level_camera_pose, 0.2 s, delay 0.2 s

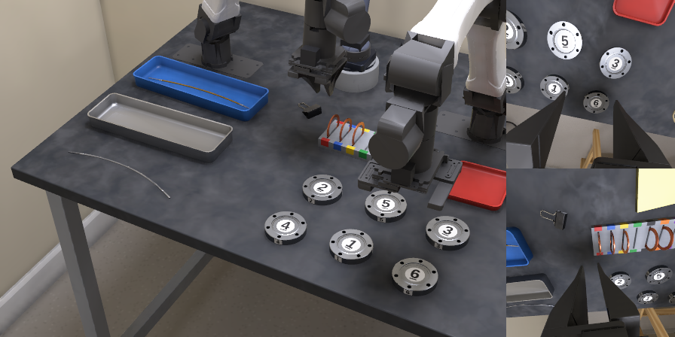R 85 848 1278, -8 99 -11, 90 2 -44, 22. L 206 845 976, -1 100 -1, 89 1 -45, 75. Camera 957, -3 63 78, 100 5 0
R521712570492599489590502456022 L551711494499600499589501455075

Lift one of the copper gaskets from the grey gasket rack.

R524713569492599489588502453022
